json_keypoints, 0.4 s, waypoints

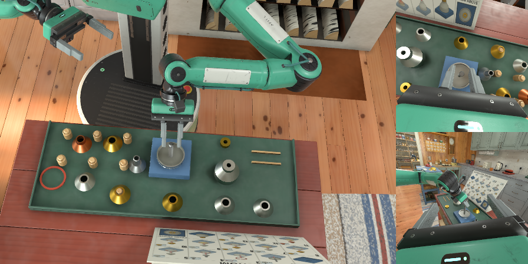R 409 39 317, 35 93 -7, 91 -32 25, 110. L 539 282 134, 58 13 -81, 22 -98 0, 30. Base. Camera 1094 403 1233, -48 -5 -88, -22 97 7
{"right": {"points": [366.4, -73.3, 325.3, 349.2, 59.8, 300.3, 467.8, 17.7, 333.1]}, "left": {"points": [469.8, 266.5, 230.9, 544.3, 257.4, 133.9, 533.4, 306.7, 134.1]}, "base": [0.0, 0.0, 0.000]}

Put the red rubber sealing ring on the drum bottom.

{"right": {"points": [366.3, -73.4, 325.4, 349.1, 59.7, 300.4, 467.7, 17.7, 333.0]}, "left": {"points": [489.5, 227.1, 250.5, 563.2, 212.0, 153.7, 556.3, 262.0, 153.8]}, "base": [-0.2, 0.0, 0.000]}
